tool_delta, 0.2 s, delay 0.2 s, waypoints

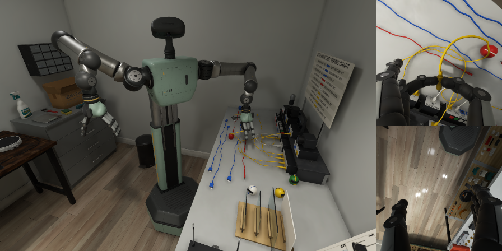R -405 397 708, 0 100 0, 100 0 9, 126, tips 0 -75 145, 23 74 147, 0 74 147, -23 74 147. L 376 614 1065, 8 100 -4, -11 5 99, 3, tips 0 12 127, 23 -78 145, 0 -9 129, -23 -78 145. Base. Camera 764, -1 46 89, 100 2 0

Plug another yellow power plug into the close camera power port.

R500500500499500500500m500500500r500500500 L447427510500497525497t500483489i500499500m500529472r500500500 B500500500
